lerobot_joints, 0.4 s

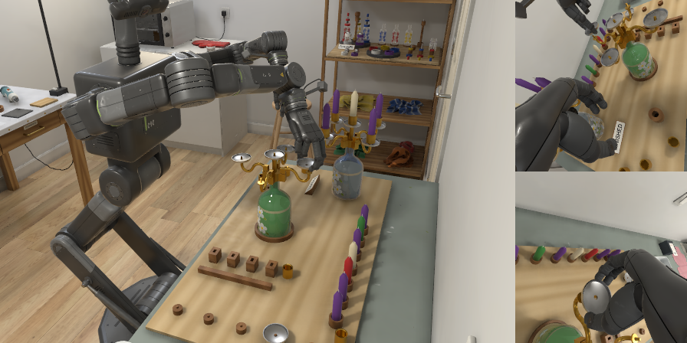R joints 115 4 -110 76 84 -92 107, 548 -23 1031, -6 -2 -100, 76 -65 -3, 49, tips 15 13 124, 24 76 125, 6 77 125, -10 42 56, -22 42 50. L joints 74 76 -51 123 100 -73 -3, 380 258 1056, 0 0 -100, -64 76 0, 47, tips 14 -16 124, 24 -78 125, 6 -77 125, -10 -40 66, -21 -39 60. Torso joints 285. Base. Camera 805 -1046 1571, -32 82 -48, 93 36 -2
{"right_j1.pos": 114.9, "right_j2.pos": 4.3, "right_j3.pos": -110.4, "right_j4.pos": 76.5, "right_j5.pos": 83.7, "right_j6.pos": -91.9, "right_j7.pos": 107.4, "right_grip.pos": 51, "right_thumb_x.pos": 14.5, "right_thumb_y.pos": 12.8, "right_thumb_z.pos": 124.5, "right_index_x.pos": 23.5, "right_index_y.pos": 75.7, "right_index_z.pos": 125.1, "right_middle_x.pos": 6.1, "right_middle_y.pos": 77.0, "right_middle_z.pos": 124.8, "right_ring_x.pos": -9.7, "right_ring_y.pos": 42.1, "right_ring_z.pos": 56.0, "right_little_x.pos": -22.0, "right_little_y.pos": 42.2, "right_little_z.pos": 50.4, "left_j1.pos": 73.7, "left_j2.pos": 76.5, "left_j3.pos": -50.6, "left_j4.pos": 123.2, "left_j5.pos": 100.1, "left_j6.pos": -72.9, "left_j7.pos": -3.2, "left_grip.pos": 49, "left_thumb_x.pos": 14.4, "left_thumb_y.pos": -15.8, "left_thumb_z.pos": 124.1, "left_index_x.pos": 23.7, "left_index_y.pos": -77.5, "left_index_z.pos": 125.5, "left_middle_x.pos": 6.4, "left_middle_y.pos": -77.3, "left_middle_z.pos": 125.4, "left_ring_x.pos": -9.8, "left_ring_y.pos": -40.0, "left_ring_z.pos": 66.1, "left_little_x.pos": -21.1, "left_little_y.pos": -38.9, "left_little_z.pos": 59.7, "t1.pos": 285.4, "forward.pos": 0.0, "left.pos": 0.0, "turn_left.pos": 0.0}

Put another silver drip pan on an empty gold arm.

{"right_j1.pos": 114.0, "right_j2.pos": 1.6, "right_j3.pos": -110.8, "right_j4.pos": 72.9, "right_j5.pos": 83.6, "right_j6.pos": -92.6, "right_j7.pos": 105.4, "right_grip.pos": 36, "right_thumb_x.pos": 15.8, "right_thumb_y.pos": 24.0, "right_thumb_z.pos": 123.5, "right_index_x.pos": 22.9, "right_index_y.pos": 68.4, "right_index_z.pos": 124.1, "right_middle_x.pos": 6.0, "right_middle_y.pos": 71.6, "right_middle_z.pos": 123.7, "right_ring_x.pos": -9.8, "right_ring_y.pos": 42.3, "right_ring_z.pos": 55.8, "right_little_x.pos": -21.7, "right_little_y.pos": 42.2, "right_little_z.pos": 50.3, "left_j1.pos": 73.7, "left_j2.pos": 76.5, "left_j3.pos": -50.6, "left_j4.pos": 123.2, "left_j5.pos": 100.1, "left_j6.pos": -73.0, "left_j7.pos": -3.2, "left_grip.pos": 48, "left_thumb_x.pos": 14.5, "left_thumb_y.pos": -15.9, "left_thumb_z.pos": 124.1, "left_index_x.pos": 24.0, "left_index_y.pos": -78.0, "left_index_z.pos": 125.4, "left_middle_x.pos": 5.9, "left_middle_y.pos": -77.8, "left_middle_z.pos": 125.4, "left_ring_x.pos": -10.0, "left_ring_y.pos": -40.7, "left_ring_z.pos": 65.6, "left_little_x.pos": -20.9, "left_little_y.pos": -38.9, "left_little_z.pos": 59.7, "t1.pos": 285.4, "forward.pos": 0.0, "left.pos": 0.0, "turn_left.pos": 0.0}
